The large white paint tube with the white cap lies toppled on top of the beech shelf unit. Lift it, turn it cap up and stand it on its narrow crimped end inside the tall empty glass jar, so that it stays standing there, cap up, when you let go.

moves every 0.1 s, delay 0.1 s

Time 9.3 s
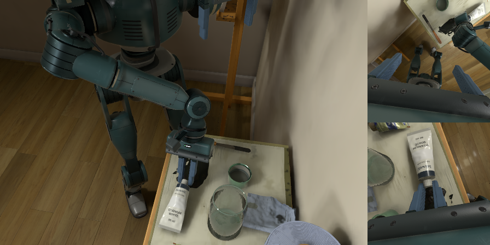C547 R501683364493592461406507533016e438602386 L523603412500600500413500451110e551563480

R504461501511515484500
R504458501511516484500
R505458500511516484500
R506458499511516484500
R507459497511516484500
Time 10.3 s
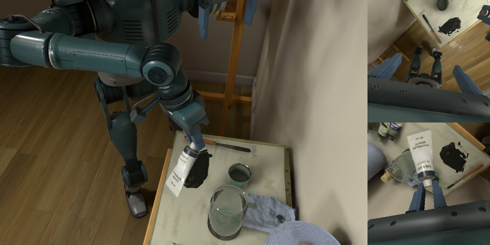C547 R508641362536593493451525583016e415594384 L523603412500600500413500451110e551563480

R516461485511516484500
R519467480511516484500
R522472475510516484500
R525482470510516483500
R526491468510515484500
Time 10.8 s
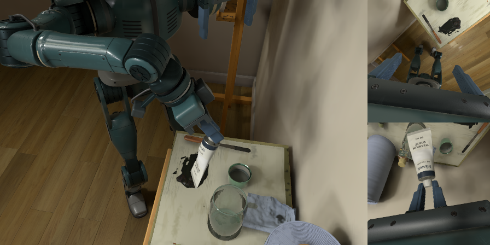C547 R518623352560580498483515597016e417594384 L523603412500600500413500451110e551563480

R524501470510514485500
R520506476508512488500
R514507483505509491500
R509505489503506494500
R504503495502503497500
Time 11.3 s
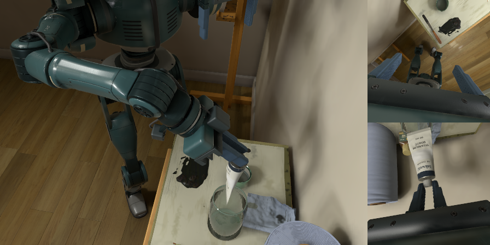C547 R528624339575565495506501600016e424602382 L523603412500600500413500451110e551563480

hold
hold
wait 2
R500502500499500499500
R500504501
R500508501
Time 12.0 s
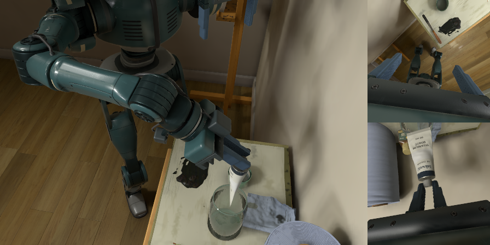C547 R529625339577564494508500600016e424603382 L523603412500600500413500451110e551563480

R500512501500500499500
R500519500
R501525500
R502531500e499510497
R503537501
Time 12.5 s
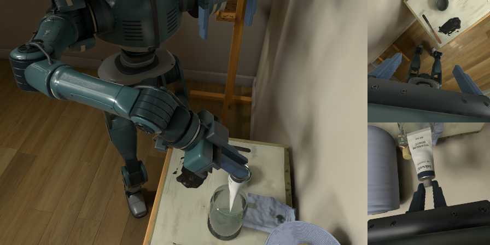C547 R529633339578563494508501600016e422607381 L523603412500600500413500451110e551563480

R504539500
R504539500
R503532500
R501526501
R500519501
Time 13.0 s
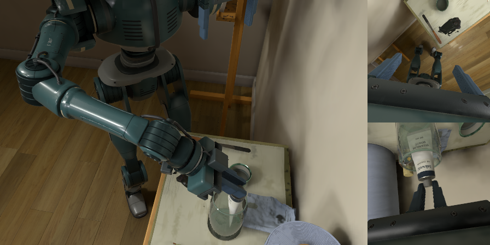C547 R531652339577563494508500600016e423615379 L523603412500600500413500451110e551563480

R499514500
R499509500
R499505500
R500502500
R500502500500500501500
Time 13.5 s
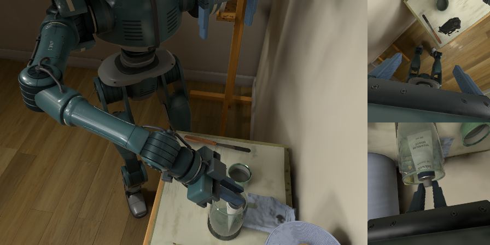C547 R531658339578563493508500600016e422619379 L523603412500600500413500451110e551563480

hold
hold
R500500500500500500500
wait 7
R500500500500500500510
hold
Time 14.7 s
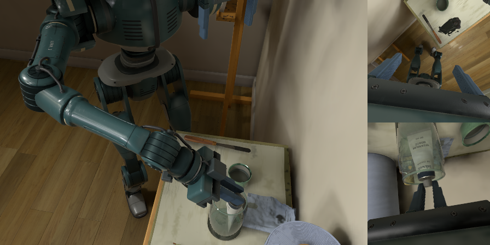C547 R531658339578563493508500600016e423619379 L523603412500600500413500451110e551563480

hold
hold
hold
R499497500
R496492500499500500518
R492482501
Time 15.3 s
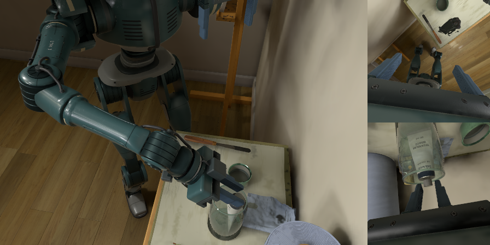C547 R531657339577563493508500600027e422618379 L523603412500600500413500451110e551563480

R488471501500500500529
R486463502
R484459502500500500521
R486464501
R490474501
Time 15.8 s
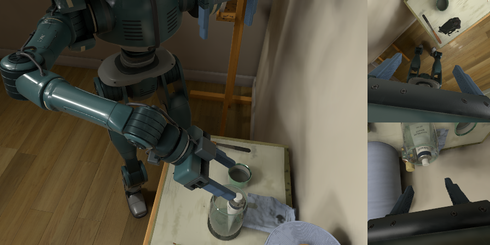C547 R524641339578563493508501600070e416611380 L523603412500600500413500451110e551563480

R495486500
R498495500
R500499500
hold
hold
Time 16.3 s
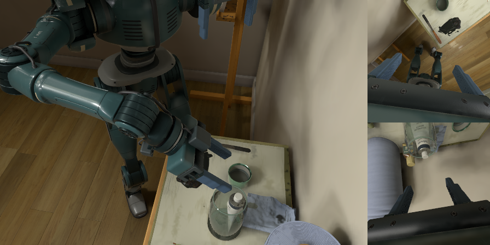C547 R522635339577563493508501600070e413608380 L523603412500600500413500451110e551563480

hold
hold
hold
hold
hold
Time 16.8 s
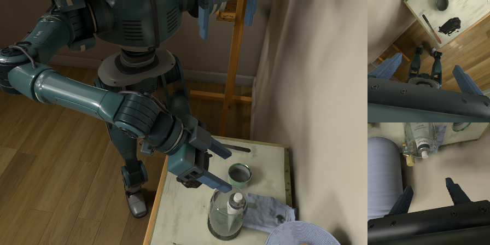C547 R522635339577563493508501600070e413608380 L523603412500600500413500451110e551563480

done
